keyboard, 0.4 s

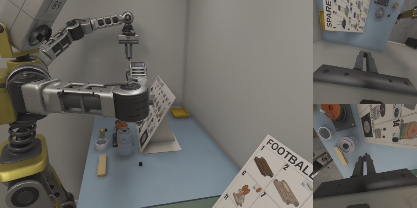R -68 361 758, 0 100 0, 98 0 18, 10. L -158 162 1200, 0 100 -1, -98 0 -18, 10. Base. Camera 1397, 0 35 93, 100 -1 0

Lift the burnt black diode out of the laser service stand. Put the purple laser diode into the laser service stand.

R> a61 r34 w84 x10 L> f2 w5 x10
